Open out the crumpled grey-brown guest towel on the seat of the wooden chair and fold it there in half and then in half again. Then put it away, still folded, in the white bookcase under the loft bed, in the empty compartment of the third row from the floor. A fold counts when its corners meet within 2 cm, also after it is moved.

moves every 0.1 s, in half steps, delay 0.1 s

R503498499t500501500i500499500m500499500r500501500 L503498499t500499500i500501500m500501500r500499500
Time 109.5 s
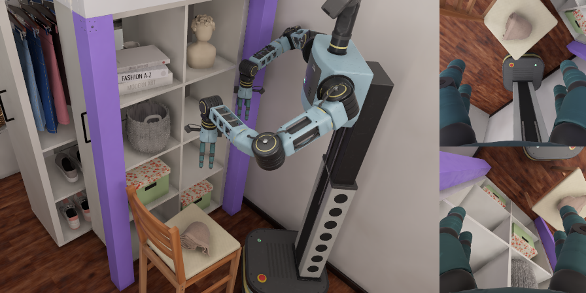C538 R550747642500600500498500400112t519434631i519566631m481566631r481434631e606671690 L510737540500600500502500600111t519566631i519434631m481434631r481566631e556680478

Rt500512500i500488500m500488500r500512500 L508494491500492500500t500488500i500512500m500512500r500488500
L516486477500480500500
Rt500511500i500489500m500489500r500511500 L528472456500462500500t500489500i500511500m500511500r500489500
Rt500510499i500490499m500490499r500510499 L538460437500442500500t500489500i500511500m500511500r500489500
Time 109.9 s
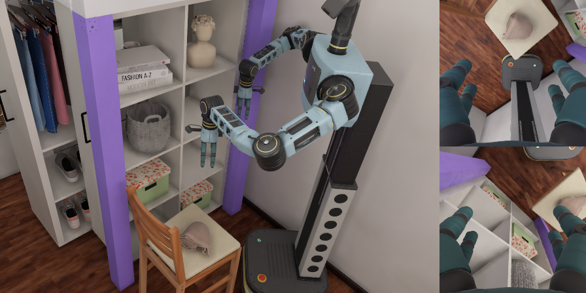C538 R550747642500600500498500400095t519445631i519556632m481556632r481444632e606670690 L511736538500600500496500600095t519555631i519444631m481444631r481556631e556680477

Rt500511500i500490500m500490500r500510500 L547450421500428500500t500489500i500511500m500511500r500489500
Rt500511500i500489500m500489500r500511500 L551446414500422500500t500489500i500511500m500511500r500489500
Rt500512500i500489500m500489500r500511500 L553444411500418500500t500489500i500511500m500511500r500489500
Rt500512500i500489500m500489500r500511500 L555444412501418498500t500489500i500511500m500511500r500489500
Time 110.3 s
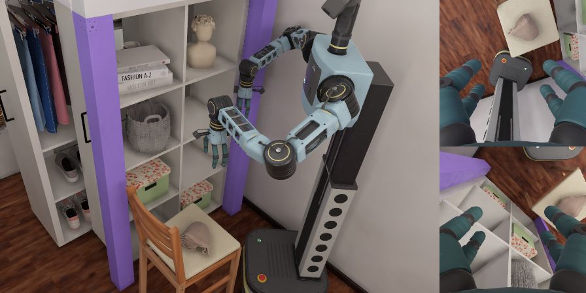C538 R550747642500600500498500400072t519457631i519545631m481545631r481455631e606670690 L518728526499600500459499591072t519543631i519455631m481455631r481545631e563678466

R501500498t500512500i500489500m500489500r500511500 L555442412503418499500t500489500i500511500m500511500r500489500
Rt500512500i500489500m500489500r500511500 L553440411507418500500t500488500i500511500m500511500r500489500
Rt500512500i500488500m500488500r500512500 L554436409512418502500t500495500i500512500m500512500r500488500
Rt500505500i500488500m500488500r500512500 L554434409518420505500t500494500i500505500m500505500r500495500
